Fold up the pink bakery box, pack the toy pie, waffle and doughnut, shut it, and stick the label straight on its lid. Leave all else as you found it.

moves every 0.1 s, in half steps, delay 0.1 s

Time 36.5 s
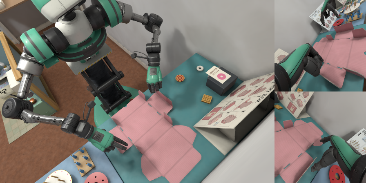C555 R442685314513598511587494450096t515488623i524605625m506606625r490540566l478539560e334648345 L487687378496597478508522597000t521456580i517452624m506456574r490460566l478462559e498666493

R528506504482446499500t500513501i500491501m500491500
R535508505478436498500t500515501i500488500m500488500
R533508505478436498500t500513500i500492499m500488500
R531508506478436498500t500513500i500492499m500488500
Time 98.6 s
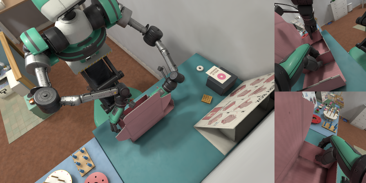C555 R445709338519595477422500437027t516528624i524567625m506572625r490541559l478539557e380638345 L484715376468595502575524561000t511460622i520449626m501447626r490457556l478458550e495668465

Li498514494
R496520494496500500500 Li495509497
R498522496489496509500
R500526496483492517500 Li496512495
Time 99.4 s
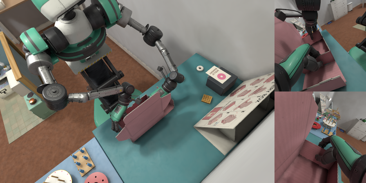C555 R445710338505593464429478434025t516529624i524567625m506571625r490541559l478539557e387639349 L484715376469595503575523561000t511461623i524448626m501448626r490457556l478458550e495668465

R500536498483498513500
R500538498485500509500
Rt499506499
R498536494496500498500
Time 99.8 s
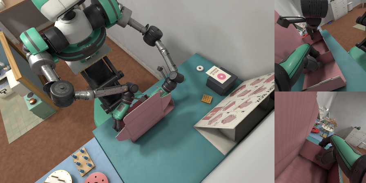C555 R445710339496589455433464435023t517530624i524566625m506571625r490543561l478539557e393641353 L484715376469595503575523561000t511461623i524448626m501448626r490457556l478458550e495668465

Re504510506 Li496514494
R496536494
hold
hold
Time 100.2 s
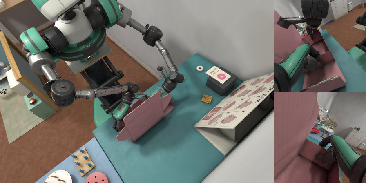C555 R445710339496589455433464435023t517531624i524566625m506571625r490543562l478539557e394640353 L484715376469595503575523561000t510460622i522449626m501448626r490457556l478458550e495668465

hold
hold
hold
R498536496494502500500
R498536496490502505500e522514518
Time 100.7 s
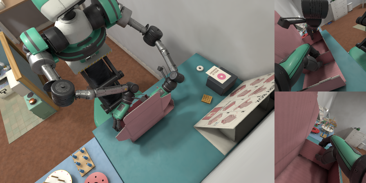C555 R445710339495589455433463435023t517531624i524566625m506571625r490543562l478539557e394640353 L484715376468595502575524561000t510460622i522449626m501447626r490457556l478458550e495668465

R500536496489500507500e528508522 Le504496500
R500536496488500505500e526508524
R498536496490500503500e520510520
R498534496492500499500t499505499i500499500m500499500e513514515
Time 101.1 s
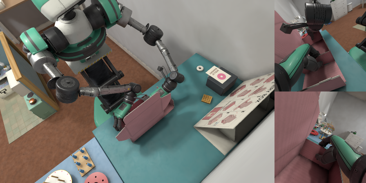C555 R445710339489585449437454438022t517531624i524567625m506571625r490544563l478539557e399639357 L484715376468595502576524561000t510460622i522449626m501447626r490457556l478458550e496668465

Rr500498500
hold
Rt499505499i500498500m500499500
Rt499505499r501498500
R498534494498500496500 Lt504473488i497516493m504515491
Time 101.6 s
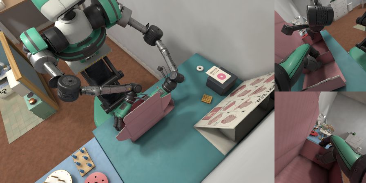C555 R446710339488584448437453438021t517532624i524567625m506570624r489544563l478539557e400638358 L484715376468595502575524561000t510460622i522449626m501447626r490457556l478458550e496668465

R498532494t499506499m500499500 L500508500t505466482i495520490m504519488
Ri499497500r501497501 Li495520490
L498508502t505466481i494518491m500521486
hold
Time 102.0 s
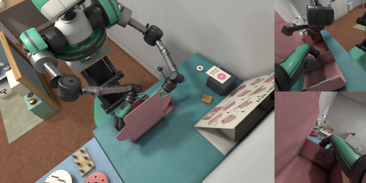C555 R446710339487584448437452439020t516533624i524567626m506569624r490544564l478539557e401638358 L484715376468595502575524561000t511459622i525450626m505447626r490457556l478458550e496668465

Ri500497499
Rt499507498i500496499m500498500 Lt506467482i494520490
Rt500508498i500495499
Rt500509498m500497500r500498500
Rt500510497i499494498m500498499 Li494518491
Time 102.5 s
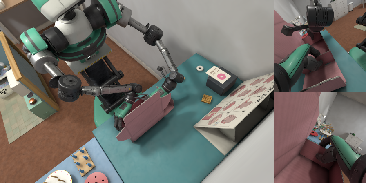C555 R446710339487584447437452439018t516533624i524566626m506567624r490544564l478539557e401638359 L484715376468595502575524561000t511459622i525449626m505447626r490457556l478458550e496668465

Rt500512496i499493498m500497499l501500499 L500508502
Rt500513496i499492498m500497499
Rt500513496 Lt507467482i494519491
Rt500514496i499491498r501499500l500501499
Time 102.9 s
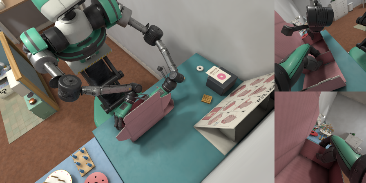C555 R446710339487584447437452439015t516535624i524566625m506564624r489544564l479539556e401638359 L484715376468595502575524561000t511458622i524449626m505447626r490457556l478458550e496668466

Rt500515495i499490497m500497499
Rt500516494i499489497
Rt501517494m500496499r500498500l500500499
R496530494500500494500t501513496i499491498m500497499r500499500 Lt507468483i494517492
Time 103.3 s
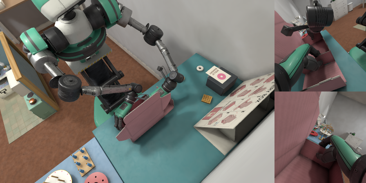C555 R446710339487584448437452439013t516536624i524566626m506563624r489545563l479540556e401638359 L484715376468595502575524561000t511458622i525449626m505447626r490457556l478458550e496668466

R496524494505500488500t500504499i500497500m500499500 Lt507471485i494516493m499520488
R493518493512500479500t500499500i500501500m500501500r500500501l500500501 Lt507472486i495515493m499519488
R491512493522502470500t500498500i500501500m500502500l500500501 Lt506474487i495513494
R493504493529504461500t500497500i500502500m500502500e440480453 Li493509496
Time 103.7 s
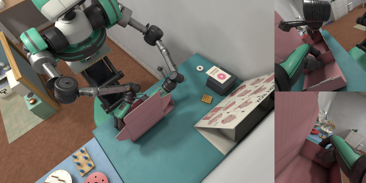C555 R446710339494589454433462436016t516535624i524567626m506564624r489545562l478540555e398637356 L484715376468595502575524561000t513459622i528450626m506447626r490457556l478458550e496668466

R496500494533510457500i500502500m500502500 L500506502500500500500t505475488
R500496498533514457500t499492500i499505499m500506500e426506460 L498506502498500498500t506476489i494512496m498518489
R502498498525510468500t499489500i499505499m500508500r501499501l501500502 L498504502i495514494
R500500498514504481500t499488500i500503500m500508501r501498500l501499502 Li495515494
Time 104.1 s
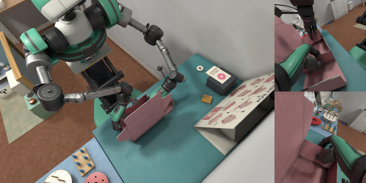C555 R447709340518595475422498437026t516530624i523571625m506570624r489545564l478540556e385635347 L484715376470595501576524561000t513459622i525448626m507447626r490457556l478458550e496668467

R500500500507500489500t499490500i501500500m500503501r501495503l501499503 Lt506476489
R500502500t499494500i500498500m500498501r501495503l500500502
Rt499497500m500495500r501495503 Li497516493
Ri500498500l500500501
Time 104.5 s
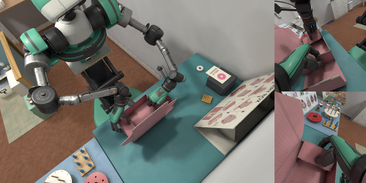C555 R447708340523595479422506438040t515518624i524572625m506574625r490540566l479539559e380635344 L484715376470595501576524561000t513459623i522448626m507447626r490457556l478458550e496668467

Rt499501500
Rt499502500r500499501 Lt506476489i496511496
Rt499503500r499500500 Lt504482492i496508497m498514492
Rt499504500 L498498504t501494498i498503499m499505498
Rt499505500r499501499 L497492506t500501500i500501500m499499500
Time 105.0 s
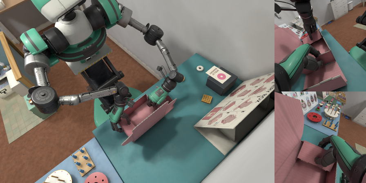C555 R447708340523595479422506438037t515518624i524570625m506571625r491538568l479539560e380635344 L484715376470595501575523561000t513459623i526448626m507447626r490457556l478458550e496668467

Rt500505500r500500501 L499486506i501498500m499498500
Rt500505500r500501500 L502482504500500504500t501501500i500499500m500497500
Rt500503500i500499500 L512476497503498510500t501501500i501495501m500497500
Rt501506499i499496499m500497499r500501498l500500499 L519476490505496516500t501504500i501493499m500493500r500501501l500501501
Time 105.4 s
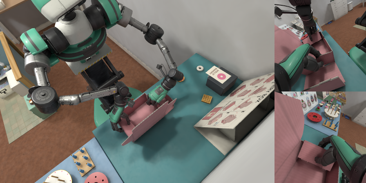C555 R447708340524595479422506437035t515521625i524571625m506571625r490538567l479539560e380635344 L484712377469595501575524561002t512463623i526447626m507446626r490457556l478458550e497667468

Rt500507499m500496499r500500497l501500497 L523484486506496520500t502510500i499484498m500489500r500500503l501503503
Rt500508498i499495499r500500497 L523496486506496520500m500491500r500501504l500501504
Rr500500497 L513502491503498512500t501506501i498492499r500503505l500501503
Rt500506499i500497500r500500497l500500497 Lt501500501i498500501m499499500r500502506l501501506
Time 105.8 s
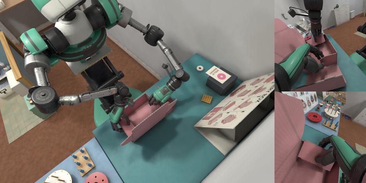C555 R447708340524595479422506438033t515522624i523570625m506570625r490539564l479539558e380635344 L488708375457590504570531565022t514472624i525435625m507435626r490457559l478460553e497666462

Rm500498500r500500497 L500502500500500500500i499502501
Rt499505500r500501498l500501498
Rt499503500i500498500m500499500 Lr500500502
Rt499502500i500499500r500502500l500501500 L504506498500502500500
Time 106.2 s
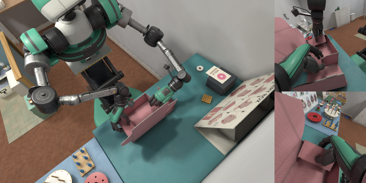C555 R447708340524595479422506438032t515522624i524570625m506570625r490539561l479539555e380635344 L488709375455589504569532565023t515472625i524434626m506434626r490459565l479461559e496666461

Rl500500501 L508512495500504500500l500500501
Rt499501500r500501501l500500502 L506514496
Rm499500500r500500502 L502512498
Rl501499502 L498512502
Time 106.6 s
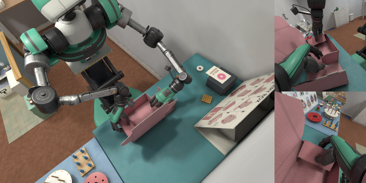C555 R447708340524595479422506438033t515522625i524570626m506570625r490541561l478540555e379635344 L489711374455589505570532563023t515472625i524434626m506434626r490460566l479461559e496666459

Rr500500502 L497514506l500499500
Ri500499500m501500500 L495516508
Rl500500501 L495518508
L495518510l500500501
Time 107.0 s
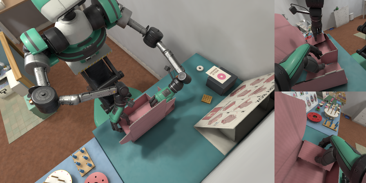C555 R447708340524595479422506438033t515522625i524570626m506570625r490541563l479539557e380635344 L488712375456590503571532563023t515472625i524434626m506434626r490460566l479461559e495667460

Rr500500501 L493518511
hold
hold
hold
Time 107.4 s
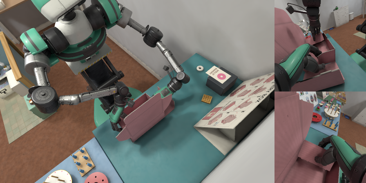C555 R447708340524595479422506438033t515522625i524570626m507570625r490541564l479539558e380635344 L487713376456590503571532563023t515472625i524434626m506434626r490460566l479461559e495668462

Lt500494500i500506500m500506500
hold
Li500506500m500506500
Lt500495500i500506500m500506500
Lt500495500i500506500m500506500
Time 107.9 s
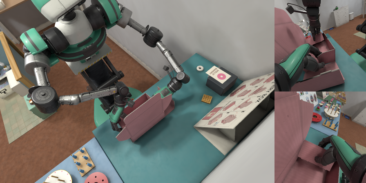C555 R447708340524595479422506438033t515522625i524570626m507570625r490541564l479539558e380635344 L487713376456590503571532563012t515467625i524440626m506440626r490460566l479461559e495668462

Lt500495500i500506500m500506500
Lt500495499i500506499m500506499
Li500504499
Lt501484494i498508497m500507496r500500499l500500499
